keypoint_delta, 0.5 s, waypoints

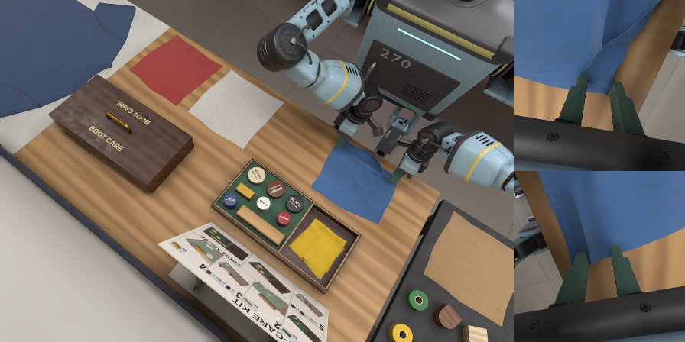R 347 941 555, -9 99 -14, -58 -16 -80, 27. L 514 941 427, -10 98 -14, 58 18 80, 27. Base. Camera 969, 5 91 42, 100 -6 0

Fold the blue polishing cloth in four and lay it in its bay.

R494464487515500524503505507 L490463489517501524505507507
